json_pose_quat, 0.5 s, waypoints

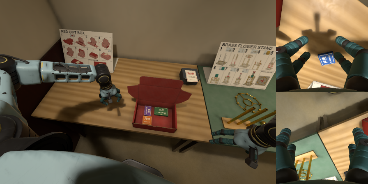R 338 -292 961, 0 1 -100, 20 98 1, 112, tips 19 -66 131, 19 66 131, -19 66 131, -19 -66 131. L 411 297 883, 3 1 -100, -61 79 -1, 50, tips 19 33 131, 19 -33 131, -19 -33 131, -19 33 131. Base. Head 20 54. Camera 121 25 1473, 55 20 -81, 34 -94 0
{"right": {"position": [0.338, -0.292, 0.961], "rotation": [0.001, -0.101, -0.995, -0.003], "gripper": 0.112, "thumb": [0.019, -0.066, 0.131], "index": [0.019, 0.066, 0.131], "middle": [-0.019, 0.066, 0.131], "ring": [-0.019, -0.066, 0.131]}, "left": {"position": [0.411, 0.297, 0.883], "rotation": [0.013, -0.325, 0.946, 0.000], "gripper": 0.050, "thumb": [0.019, 0.033, 0.131], "index": [0.019, -0.033, 0.131], "middle": [-0.019, -0.033, 0.131], "ring": [-0.019, 0.033, 0.131]}, "base": [0.000, 0.000, 0.000], "head": [0.349, 0.949]}

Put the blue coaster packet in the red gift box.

{"right": {"position": [0.339, -0.292, 0.961], "ring": [-0.019, -0.065, 0.131]}, "left": {"position": [0.506, 0.403, 0.871], "rotation": [-0.001, -0.455, 0.890, -0.001], "thumb": [0.019, 0.032, 0.131], "index": [0.019, -0.034, 0.131], "middle": [-0.019, -0.032, 0.131]}}
